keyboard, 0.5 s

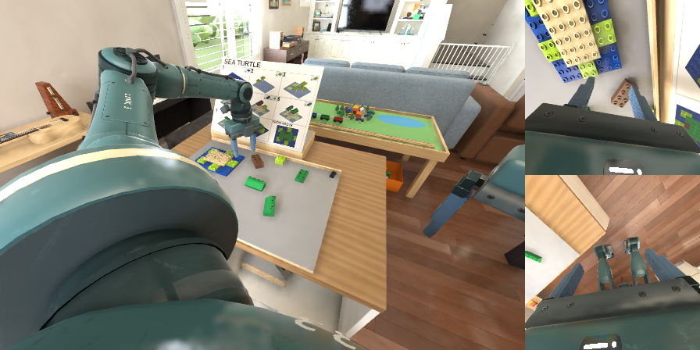R 260 218 107, 0 100 0, 61 0 -79, 110. L -66 399 614, 1 100 0, 82 0 57, 62. Base. Head 52 40. Camera 465, 0 64 77, 100 0 0

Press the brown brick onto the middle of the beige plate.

L> d42 s4 e14
